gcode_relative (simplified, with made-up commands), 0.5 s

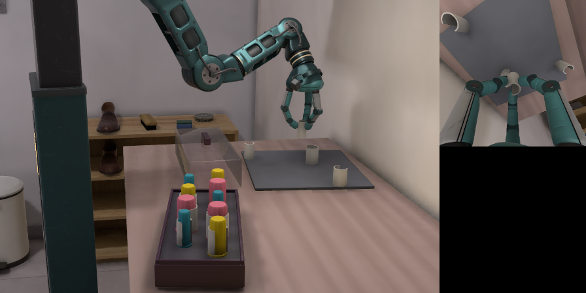R 507 -7 906, 1 1 -100, -30 95 0, 22, tips 0 -18 152, 17 10 152, -17 10 152. Base. Camera -190 -1309 1279, 32 90 -29, 94 -33 1

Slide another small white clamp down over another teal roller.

G91 G1 X-86.5 Y-87.2 Z9.8 A0.0 B-0.1 C-14.6 S7.0
